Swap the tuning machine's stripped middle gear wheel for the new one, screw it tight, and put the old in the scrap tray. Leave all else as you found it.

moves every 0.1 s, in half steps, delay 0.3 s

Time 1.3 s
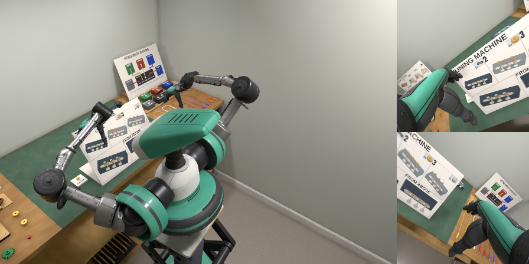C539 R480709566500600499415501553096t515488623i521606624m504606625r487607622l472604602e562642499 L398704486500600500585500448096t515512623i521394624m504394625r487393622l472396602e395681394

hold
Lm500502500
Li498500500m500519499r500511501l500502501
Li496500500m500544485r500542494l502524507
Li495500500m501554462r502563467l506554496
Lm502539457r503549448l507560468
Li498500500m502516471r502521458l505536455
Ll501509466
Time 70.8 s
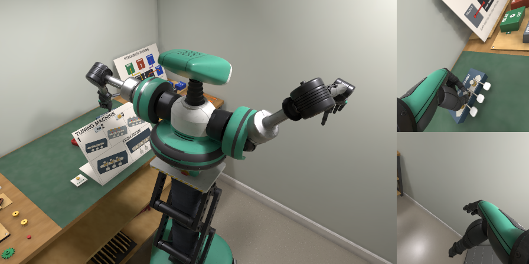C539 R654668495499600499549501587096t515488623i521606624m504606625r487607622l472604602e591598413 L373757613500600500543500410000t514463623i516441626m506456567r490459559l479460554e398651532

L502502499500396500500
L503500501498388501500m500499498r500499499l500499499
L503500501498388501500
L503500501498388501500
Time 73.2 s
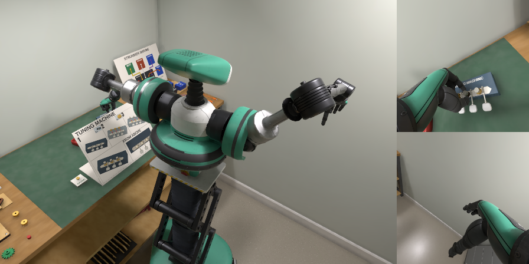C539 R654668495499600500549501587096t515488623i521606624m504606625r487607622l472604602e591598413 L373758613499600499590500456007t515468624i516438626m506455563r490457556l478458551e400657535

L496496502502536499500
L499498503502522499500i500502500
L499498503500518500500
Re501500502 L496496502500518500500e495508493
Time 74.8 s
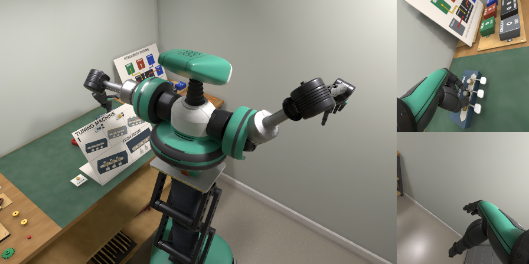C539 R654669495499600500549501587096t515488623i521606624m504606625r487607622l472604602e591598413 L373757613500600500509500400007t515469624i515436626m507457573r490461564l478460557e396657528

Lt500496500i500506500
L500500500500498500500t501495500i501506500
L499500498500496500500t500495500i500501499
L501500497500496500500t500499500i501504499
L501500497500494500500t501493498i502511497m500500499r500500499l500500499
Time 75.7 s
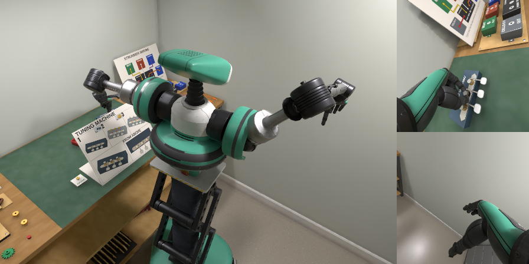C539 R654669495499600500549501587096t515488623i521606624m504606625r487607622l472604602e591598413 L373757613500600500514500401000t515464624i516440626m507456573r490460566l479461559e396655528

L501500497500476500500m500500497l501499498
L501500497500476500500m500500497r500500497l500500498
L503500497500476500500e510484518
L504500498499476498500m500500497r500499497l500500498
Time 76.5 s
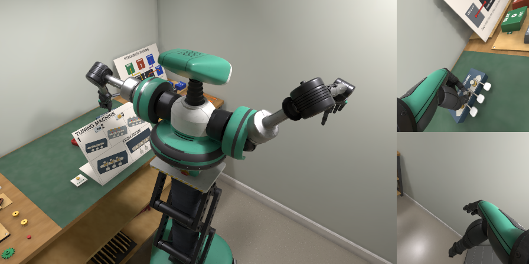C539 R654668496499600500549501587096t515488623i521606624m504606625r487607622l472604602e591597413 L373757613500600500542500409000t514463624i516442626m507456567r490460559l479460553e399650533

L504502500499396503500m500499498r500499499l500499499
L504500500501388502500
L503500501501388502500
L503502501500390500500t504484494r499499499
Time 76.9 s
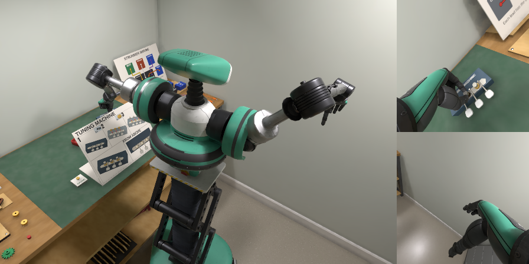C539 R654668495499600500549501587096t515488623i521606624m504606625r487607622l472604602e591598413 L373757613500600500579500438000t514463624i516442626m507456564r490459557l478459552e399655534

L503500501498400501500
L504500500498414501500
L503500503500424500500i503517493r500499500
L504500500500448500500
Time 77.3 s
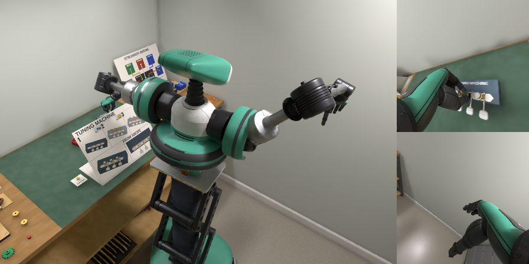C539 R654669495499600500549501587096t515488623i521606624m504606625r487607622l472604602e591598413 L373757613500600501600500503001t513464624i516443626m507455562r490458556l478458551e404666539

hold
hold
hold
L503500501499504498500t503490497i502511497
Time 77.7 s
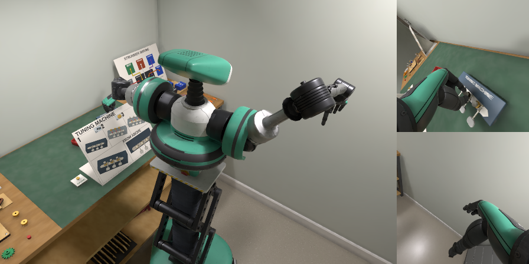C539 R654669495499600500549501587096t515488623i521606624m504606625r487607622l472604602e591598413 L373757613500600500585500553000t514464624i516442626m507455562r490457556l478458551e417679549

L503500501499512498500t500498500i500502500
L501500502500540500500t500501500i500499500
L501502502500568500500t500502500
L499500498499588498500t500503500i500500499
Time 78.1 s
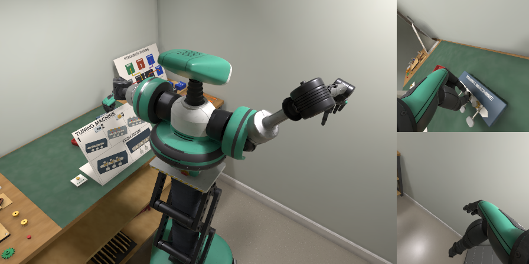C539 R654668495499600500549501587096t515488623i521606624m504606625r487607622l472604602e591598413 L373757613500600500584500554001t515464624i516442626m507455562r490457556l478458551e418679550

L499500498499600498500t500503500i500499499
L499498498499608498500i500498499
L501498497499610498500
L499496498500608496500t500501500i500498500m500500502r500501502l500501501
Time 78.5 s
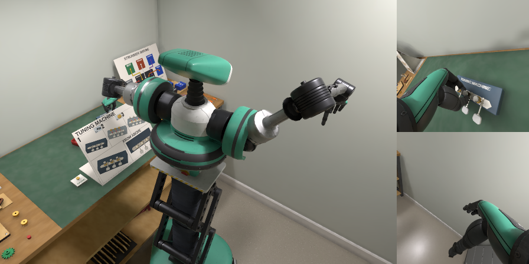C539 R654669495499600500549501587096t515488623i521606624m504606625r487607622l472604602e591598413 L373757614499600500599501514004t515466624i515439626m507455562r490457556l478458551e406670541

L499498498500602496500m500500504r500503503l500501504
L497498499501590497500r500503503l500501503
L498498501502562499500m500499503r500501502l500500502
L496498502502536499500m500500502r500500502l501500501
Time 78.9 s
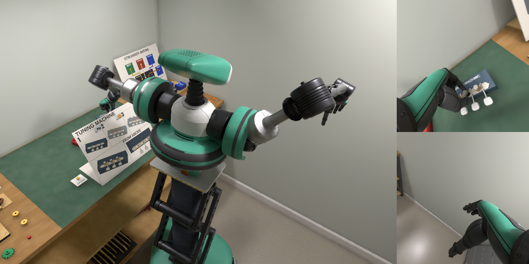C539 R654669495499600500549501587096t515488623i521606624m504606625r487607622l472604602e591598413 L373757613500600499574499433007t514468624i515436625m507455563r490458557l478459551e399651534

L498498501500522500500i499502500l501500501
L496496502500518500500r500499501
Re498500501 L496496502500516500500i500501500m500501501r500499501l500501501e493508490
L496498502500518500500
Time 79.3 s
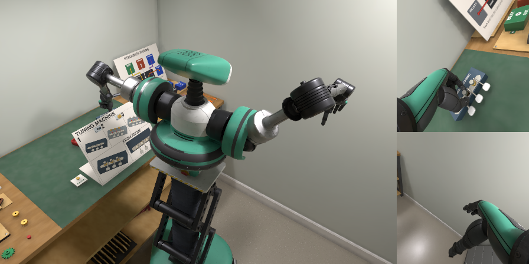C539 R654668495499600500549501587096t515488623i521606624m504606625r487607622l472604602e591598413 L373757613500600499541499409008t514469624i515436625m507455567r490460560l478459555e399649534

L501500502502520499500m499500502r500500502l500500502
L498500501500520500500m499500502
L502500499499520498500m500499503r500500502
L503500501500520500500t501501500m500500502r500500502l500500502
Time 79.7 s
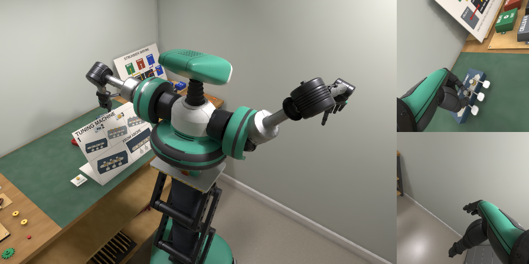C539 R654669495499600500549501587096t515488623i521606624m504606625r487607622l472604602e591598413 L373757613500600499531500405007t514469624i515437626m507456568r490459561l478460556e398651532

L501500502500518500500m500500502r500500502
L503500501500518500500m500500502
Lm500500502r500501501l501501501
Lm500500502r500501501
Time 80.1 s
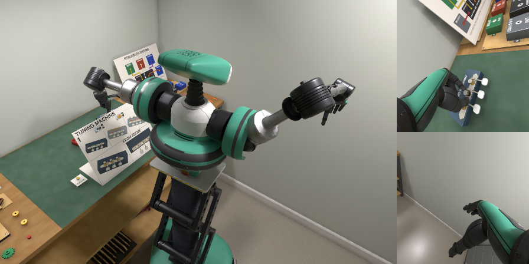C539 R654668495499600500549501587096t515488623i521606624m504606625r487607622l472604602e591598413 L373757613500600500517500402007t515469624i515437626m506456571r490459564l478460558e396655528

hold
hold
L500498500t500498500i500504500
L498498501500498500500t500496500i501506500
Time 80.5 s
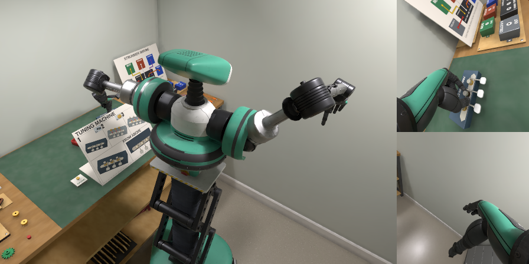C539 R654669495499600500549501587096t515488623i521606624m504606625r487607622l472604602e591598413 L373757613500600500510500400008t515470624i515437626m506456574r490460566l479461559e396657527

L500500500500496500500i501506500
L500500500500496500500t500496500i500501499
L499500498500496500500t500496500i500500499
L499500498500492500500
L499500498500486500500t500496499i501509498m500501500
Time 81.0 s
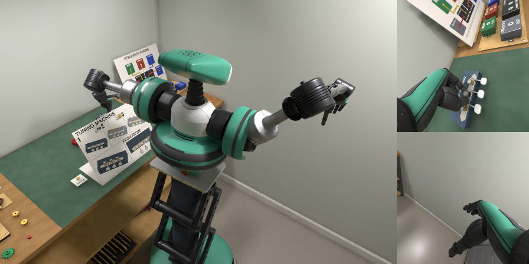C539 R654669495499600500549501587096t515488623i521606624m504606625r487607622l472604602e591598413 L373757613500600500511500401003t515466624i516440626m506456574r490460566l479461559e396656528

L499500498500480500500t500491496i502515495m500501497r500500497l500500498
L500500500500476500500t501486494i503520493l501500497e507482512
L499500498500476500500m500500497r500500497
L501498497500476500500t502486495m500500497r500500497l501499497
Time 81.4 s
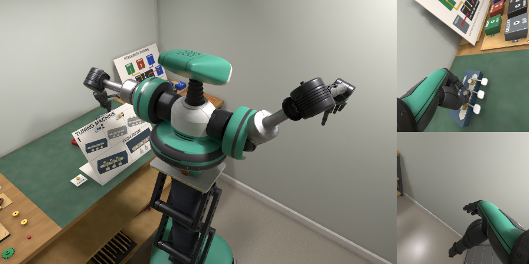C539 R654669495499600500549501587096t515488623i521606624m504606625r487607622l472604602e591598413 L373757613500600500519500402001t515464624i516440626m506456574r490460566l479461559e396655528

L503500497500476500500i503517494m500500497r500500497e511484521
L503500497498476501500m500500497r500500497l500500498
L503500497500476500500m500500497r500500497l500500498
L502500499500476500500
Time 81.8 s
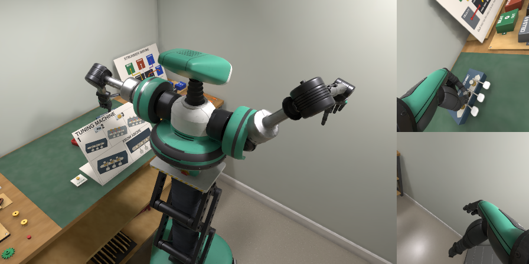C539 R654668495499600499549501587096t515488623i521606624m504606625r487607622l472604602e591597413 L373757613500600500538500407000t515464624i516442625m507456569r490460561l479460555e398651532

L502500499500452500500i503518493m500500497r500499498l500499498
L502502499500418500500
L503502501501396502500
L504500500499388503500m500499498r499499499l500499499
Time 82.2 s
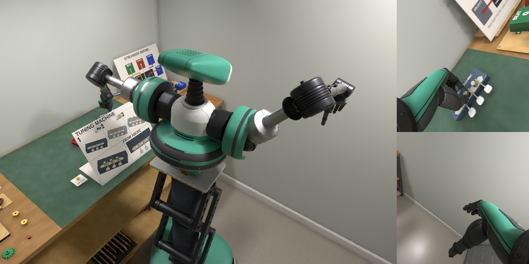C539 R654669495499600499549501587096t515488623i521606624m504606625r487607622l472604602e591597413 L373757613500600500552500415000t515463623i516442626m507456566r490460558l479460553e398650532

L504500500498388501500
L503500501500388500500
L503500501500398500500t503485495i503516494r500498499
L504500500498412501500
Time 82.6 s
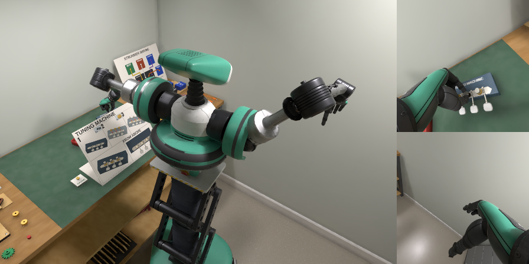C539 R654669495499600500549501587096t515488623i521606624m504606625r487607622l472604602e591597413 L373757613500600501598501482000t515464624i516442625m507455563r490459557l478459551e401662537

L504500500498424501500
L504500500499448498500
L506500499499476498500t505484494
hold
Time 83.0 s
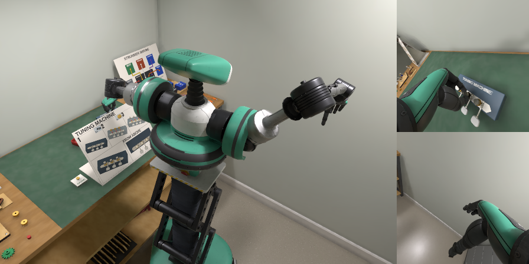C539 R654668495499600500549501587096t515488623i521606624m504606625r487607622l472604602e591597413 L373757613499600500589501546001t513465624i517443625m507455563r490457556l478458551e414677547

hold
L503500501500504500500t503486495i501515494
L503500501500514500500t501494498i500507498
L501500502500540500500t499500500i501500500
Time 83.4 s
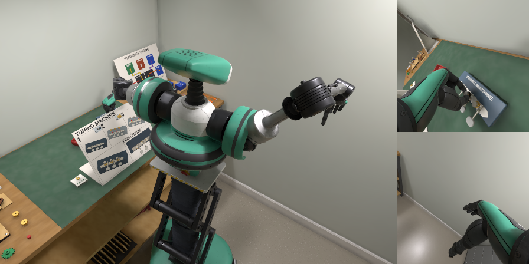C539 R654668495499600500549501587096t515488623i521606624m504606625r487607622l472604602e591597413 L373757613500600500583500555000t515464624i517442626m507455563r490457556l478458551e418679550

L501500502499568498500t499501500i501499500
L500500500499588498500t500502500i501499500
L499500498499600498500t500503500i500499499
L499500498499608498500t500503500
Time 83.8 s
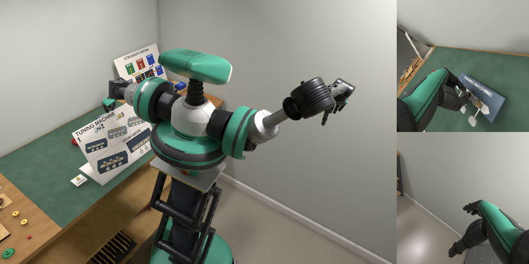C539 R654669495499600500549501587096t515488623i521606624m504606625r487607622l472604602e591597413 L373757613499600500593501538002t515465624i516440626m507455563r490457556l478458551e413677547

L499498498498610496500t500501500
L499496498498608496500
L499496498501602497500
L497498499501590497500
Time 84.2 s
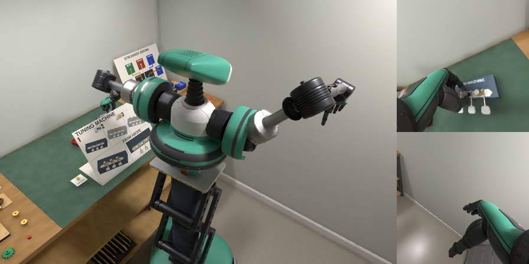C539 R654668495499600500549501587096t515488623i521606624m504606625r487607622l472604602e591597413 L373757613499600500594501466006t515468624i517438625m507455563r490457556l478458551e401661537

L497498499501564497500
L496498502502536499500
L498498501502522499500
L498498501502518499500i501503500
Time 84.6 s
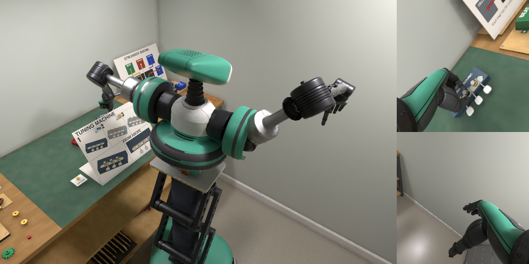C539 R654668495499600500549501587096t515488623i521606624m504606625r487607622l472604602e591597413 L373757613500600499547499412006t515467624i516437626m507455563r490457556l478458551e399650533

Re500502500 L496496500501516502500e493508490
L496498502500518500500
L498498501499520498500
L500498500499520498500
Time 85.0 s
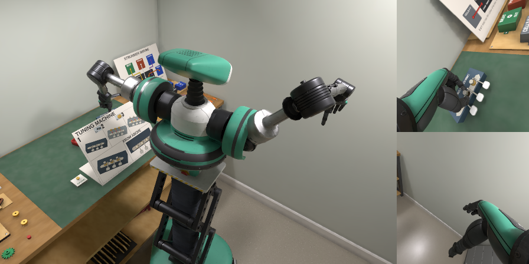C539 R654669495499600499549501587096t515488623i521606624m504606625r487607622l472604602e591597413 L373757613499600500534500406006t515467624i517438626m507455563r490457556l478458551e399650533

L503500501500520500500
L503500501500520500500
L503500501500520500500
L502500499500518500500
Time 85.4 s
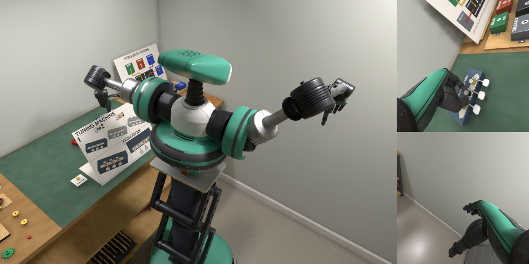C539 R654668495499600500549501587096t515488623i521606624m504606625r487607622l472604602e591597413 L372757613500600500523500403005t515467624i517438626m507455563r490457556l478458551e397653529

Li499501499
L500498500500504500500
hold
hold
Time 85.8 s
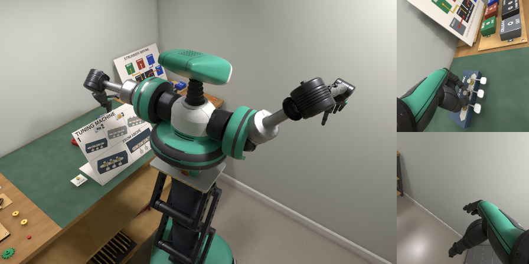C539 R654669495499600500549501587096t515488623i521606624m504606625r487607622l472604602e591597413 L373757613500600500510500400005t515467624i517438626m507455563r490457556l478458551e396656528

L500498500500498500500t500499501i499499500m499501511r500503510l501502508
Lt500497501
L499500498500496500500t500496500
L500500500500496500500t500495500i500499500
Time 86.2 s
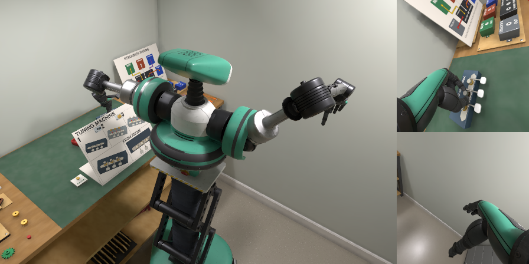C539 R654669495499600500549501587096t515488623i521606624m504606625r487607622l472604602e591597413 L373757613500600500509500400005t515467624i516438625m506456566r490458558l479459553e396657527

L500500500500494500500t500495500m500500501
L500500500500492500500t500498500
L500500500500486500500t501495498i501506499
L500500500500480500500t501489495i501512496m500500497r500500497l500500498
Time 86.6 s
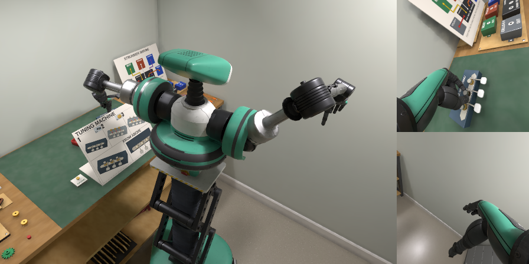C539 R654668495499600500549501587096t515488623i521606624m504606625r487607622l472604602e591597413 L373757613500600500513500401002t515463625i516437625m506456574r490460566l479461559e396656528

L500500500501476502500i501511497
L500498500500476500500t501492497i501507498m500500497r500500497l501500497e507482517
L502498499500476500500m500500497r500500497
L503498501500476500500i501507498m500500497l501500498e508488514
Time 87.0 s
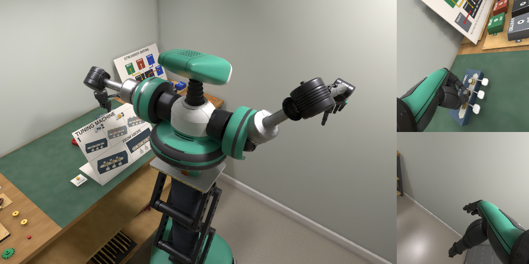C539 R654668495499600500549501587096t515488623i521606624m504606625r487607622l472604602e591597413 L373757613500600500525500403000t515462624i516439625m506456572r490460564l479460558e397653530

L502500499500476500500t502490497i501508497m500500497r500500497l500500498
L502500499500476500500t502489497i501510497m500500497l500500498
L501498502500474500500t503487496i502512496m500500497r500499497l500500498
L501500502500450500500t503486495i502514496m500500497l500499498
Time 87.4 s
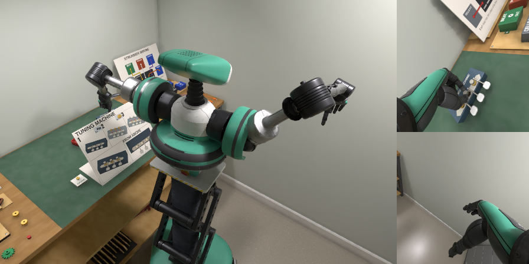C539 R654668495499600500549501587096t515488623i521606624m504606625r487607622l472604602e591598413 L373757613500600499541499409000t514462624i516439625m506456568r490460561l479460555e398650532

L503500501500418500500t503485494i502514495m500500497r500499498l500499498
L503500503501396502500m500499498r500499498
L502500504501390502500m500499498l500499499
L502500504501388502500
